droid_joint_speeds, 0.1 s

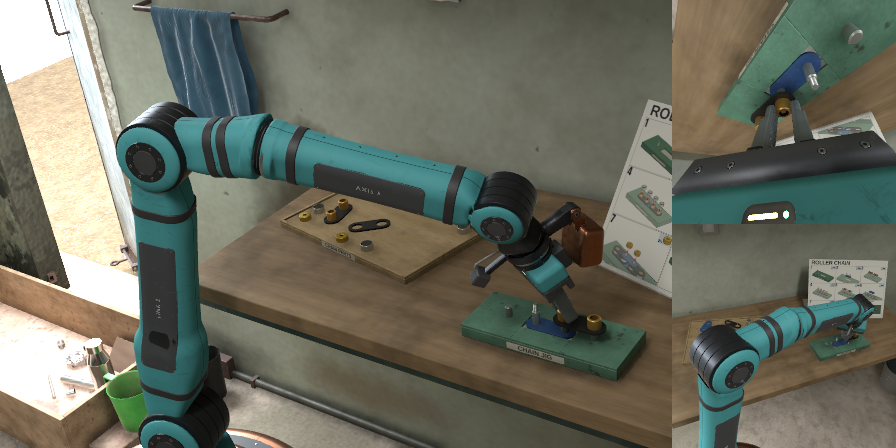R joints 57 5 99 16 57 -42, 492 -575 927, 37 -15 -92, 37 93 0, 20. Camera -495 -1451 1809, 49 74 -46, 78 -61 -14

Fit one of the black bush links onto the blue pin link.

[-0.02, 0.02, 0.04, 0.01, -0.06, 0.00, 1.00]
